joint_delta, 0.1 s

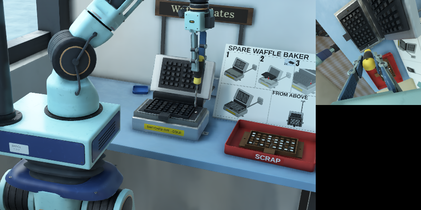R joints 56 41 48 87 -36 68 -70, 516 -244 262, -3 -6 -100, 94 -34 0, 31. Torso joints 425. Base. Camera -936 -456 713, 90 22 -39, 25 -97 4

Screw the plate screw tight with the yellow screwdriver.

R550514565526456491258490 T501 B500500500
